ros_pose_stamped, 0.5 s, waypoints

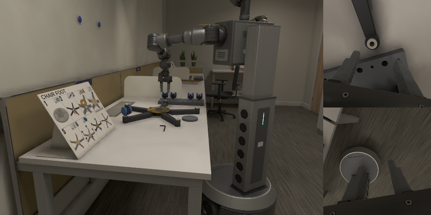R 451 -279 334, 1 0 -100, 10 -100 0, 38. L 493 352 123, -3 3 -100, 92 39 -2, 59. Base. Camera -1134 1202 429, 87 -44 -24, -45 -89 0
right_pose: {position: {x: 0.4514, y: -0.2794, z: 0.3337}, orientation: {x: 0.999, y: 0.049, z: 0.003, w: 0.001}}
right_gripper: {position: 0.0383}
left_pose: {position: {x: 0.4932, y: 0.3516, z: 0.1226}, orientation: {x: -0.552, y: -0.834, z: -0.002, w: 0.022}}
left_gripper: {position: 0.0594}
base: {forward: 0.0000, left: 0.0000, turn_left: 0.000}

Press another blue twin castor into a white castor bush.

right_pose: {position: {x: 0.4513, y: -0.2796, z: 0.3336}, orientation: {x: 0.999, y: 0.049, z: 0.003, w: 0.001}}
left_pose: {position: {x: 0.5948, y: 0.2142, z: 0.1188}, orientation: {x: -0.312, y: -0.950, z: -0.008, w: 0.027}}
